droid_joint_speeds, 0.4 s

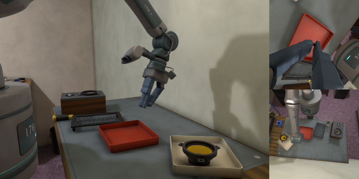R joints -13 52 89 -6 64 -99, 535 90 934, -38 -18 -91, -82 -39 42, 6. Torso joints 280. Base. Camera 365 -644 1140, 18 96 -19, 98 -19 -2

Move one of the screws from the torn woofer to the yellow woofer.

[0.34, 0.16, -0.25, -0.26, 0.07, -0.47, 0.95, 0.000, 0.000, 0.000, 0.000]
